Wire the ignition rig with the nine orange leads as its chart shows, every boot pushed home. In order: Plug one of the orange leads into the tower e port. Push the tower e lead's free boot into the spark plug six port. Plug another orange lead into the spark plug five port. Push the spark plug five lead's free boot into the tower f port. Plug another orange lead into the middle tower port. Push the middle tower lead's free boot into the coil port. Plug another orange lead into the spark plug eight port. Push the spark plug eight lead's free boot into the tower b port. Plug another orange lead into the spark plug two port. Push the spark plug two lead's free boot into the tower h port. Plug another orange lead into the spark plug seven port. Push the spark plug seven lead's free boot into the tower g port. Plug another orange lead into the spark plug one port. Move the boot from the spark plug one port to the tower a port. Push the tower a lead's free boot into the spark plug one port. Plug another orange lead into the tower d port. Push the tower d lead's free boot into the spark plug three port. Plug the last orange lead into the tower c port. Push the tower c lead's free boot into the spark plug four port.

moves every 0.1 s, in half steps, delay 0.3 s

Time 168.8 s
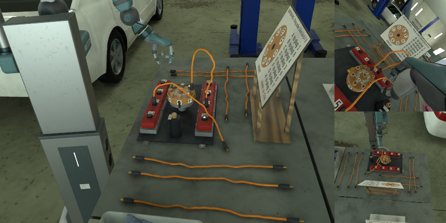C533 R490635551504600495600496495015t515525624i515568625m507543574e425502555

B452500499
B443500499
B438500499
B438500499
B442500499
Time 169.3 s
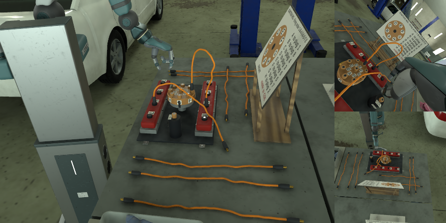C533 R490635531503600494600496495015t515525624i515568625m507543574e425502536

B450500500
B460500500
B474500500
hold
R500500506
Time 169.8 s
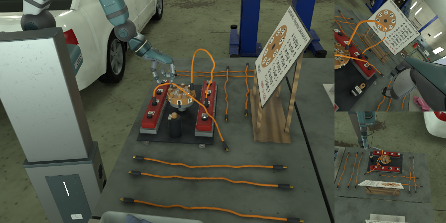C533 R490635504503600495600496494015t515525624i515568625m507543574e426502512

hold
hold
hold
hold
hold
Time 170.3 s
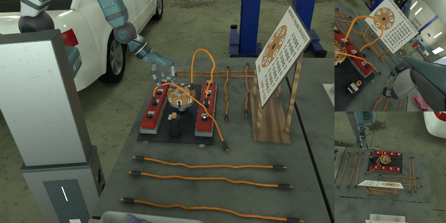C533 R491635501503600495600496494015t515525624i515568625m507543574e426502505

hold
hold
R501502499
R508510497499498499500
R518520495497498500500
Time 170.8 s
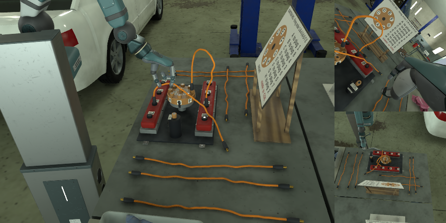C533 R491635500503600495600496494015t515525624i515568625m507543574e426502505

R531534490494496500500
R545544486493494499500
R556558483493492499500
R564568480490490499500
R574578475489488498500
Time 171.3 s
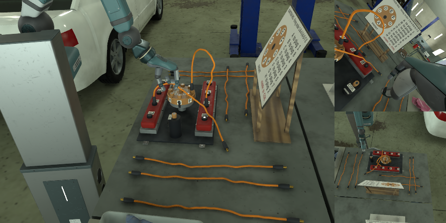C533 R497641498504600492600496498015t515525624i515568625m507543574e434508504

R582586472487488499500
R585590471487488499500
R585592471486488498500
R584590473487486496500
R582588474487486496500
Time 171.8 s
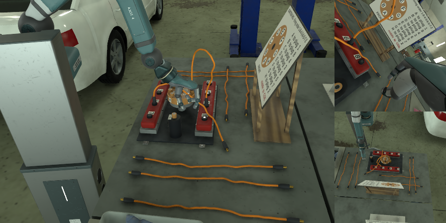C533 R516662491505598482600497508015t515525624i515568625m507543574e453528500

R577582475487488496500
R567574477489490498500
R550564483491492498500
R536554490494494497500
R521542495
